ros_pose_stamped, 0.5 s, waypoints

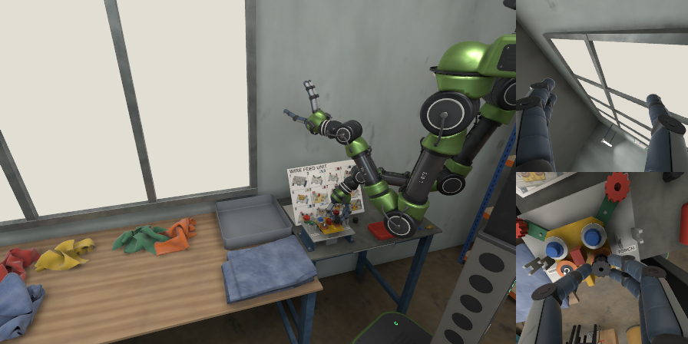R 431 147 139, -1 0 -100, -53 -85 0, 22, tips 0 -23 145, 12 17 147, -12 16 146. L 560 326 689, 77 16 62, 60 13 -79, 126, tips 0 75 145, 12 -74 147, -12 -74 147. Base. Camera -219 1068 924, 72 -52 -45, -58 -81 -1
right_pose: {position: {x: 0.4315, y: 0.1468, z: 0.1386}, orientation: {x: -0.961, y: 0.277, z: 0.004, w: 0.001}}
right_gripper: {position: 0.0218}
right_thumb: {thumb_x: 0.0000, thumb_y: -0.0226, thumb_z: 0.1446}
right_index: {index_x: 0.0115, index_y: 0.0165, index_z: 0.1465}
right_middle: {middle_x: -0.0115, middle_y: 0.0162, middle_z: 0.1461}
left_pose: {position: {x: 0.5603, y: 0.3263, z: 0.6888}, orientation: {x: -0.340, y: 0.276, z: -0.566, w: 0.699}}
left_gripper: {position: 0.1261}
left_thumb: {thumb_x: 0.0000, thumb_y: 0.0752, thumb_z: 0.1454}
left_index: {index_x: 0.0115, index_y: -0.0740, index_z: 0.1466}
left_middle: {middle_x: -0.0115, middle_y: -0.0740, middle_z: 0.1466}
base: {forward: 0.0000, left: 0.0000, turn_left: 0.000}

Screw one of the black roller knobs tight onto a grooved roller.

right_pose: {position: {x: 0.4320, y: 0.1466, z: 0.1386}, orientation: {x: -0.968, y: -0.250, z: 0.003, w: 0.001}}
right_gripper: {position: 0.0246}
right_thumb: {thumb_x: 0.0000, thumb_y: -0.0237, thumb_z: 0.1447}
right_index: {index_x: 0.0115, index_y: 0.0188, index_z: 0.1466}
right_middle: {middle_x: -0.0115, middle_y: 0.0165, middle_z: 0.1457}
left_pose: {position: {x: 0.5609, y: 0.3268, z: 0.6885}, orientation: {x: -0.339, y: 0.277, z: -0.565, w: 0.700}}
left_index: {index_x: 0.0115, index_y: -0.0741, index_z: 0.1465}
left_middle: {middle_x: -0.0115, middle_y: -0.0741, middle_z: 0.1465}
base: {forward: 0.0001, left: 0.0003, turn_left: 0.000}
